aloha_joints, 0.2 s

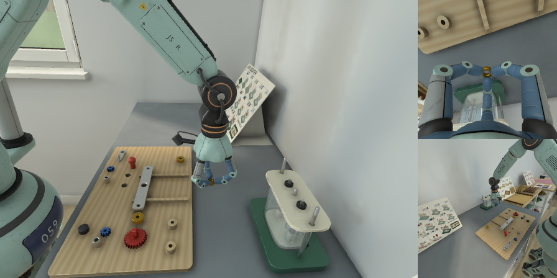R joints -5 31 101 -1 42 -37, 502 44 101, 0 0 -100, 74 67 0, 16, tips 0 -17 133, 13 7 132, -13 8 133. Torso joints 313. Base. Camera 442 -410 492, 9 86 -49, 100 -8 4
[-0.085, 0.548, 1.767, -0.009, 0.738, -0.647, 0.11, 0.000, -0.017, 0.133, 0.013, 0.007, 0.132, -0.013, 0.008, 0.133, 0.313, 0.000, 0.000, 0.000]

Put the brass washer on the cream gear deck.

[-0.044, 0.600, 1.596, -0.003, 0.857, -0.763, 0.01, 0.000, -0.005, 0.125, -0.001, -0.001, 0.121, 0.003, -0.003, 0.120, 0.313, 0.000, 0.000, 0.000]
